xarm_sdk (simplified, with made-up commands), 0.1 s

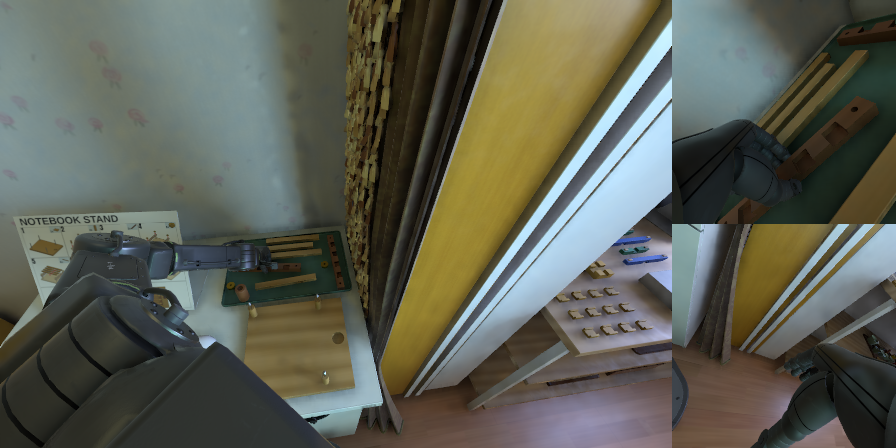R 222 -260 630, -9 -3 -100, 95 29 -10, 81, tips 13 -10 103, 18 89 104, 3 90 105, -11 90 102, -24 88 86. L 414 542 769, 0 0 -100, -82 -57 0, 18, tips 13 -26 105, 18 -57 107, 2 -57 107, -8 -34 56, -17 -33 50. Base. Head 35 45. Camera 118 48 1493, 58 41 -70, 58 -81 0
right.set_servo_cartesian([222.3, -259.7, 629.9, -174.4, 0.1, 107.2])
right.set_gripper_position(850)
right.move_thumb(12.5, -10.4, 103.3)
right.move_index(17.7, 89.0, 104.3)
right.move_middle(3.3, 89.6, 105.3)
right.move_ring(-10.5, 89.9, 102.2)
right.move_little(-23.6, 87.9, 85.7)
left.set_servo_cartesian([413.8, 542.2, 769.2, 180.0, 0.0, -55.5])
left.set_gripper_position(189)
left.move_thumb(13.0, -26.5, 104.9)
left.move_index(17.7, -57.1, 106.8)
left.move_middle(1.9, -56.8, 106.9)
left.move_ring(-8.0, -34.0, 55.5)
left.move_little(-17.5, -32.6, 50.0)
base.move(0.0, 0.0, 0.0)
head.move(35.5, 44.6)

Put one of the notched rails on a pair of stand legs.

right.set_servo_cartesian([222.1, -259.6, 630.1, -174.4, 0.1, 107.2])
left.set_servo_cartesian([414.6, 543.0, 806.1, 179.9, -0.1, -55.4])
left.set_gripper_position(35)
left.move_thumb(13.3, -35.9, 102.5)
left.move_index(17.5, -52.8, 106.0)
left.move_middle(2.2, -52.5, 105.6)
left.move_ring(-8.0, -34.0, 55.6)
left.move_little(-18.2, -32.7, 49.3)
head.move(35.3, 44.6)
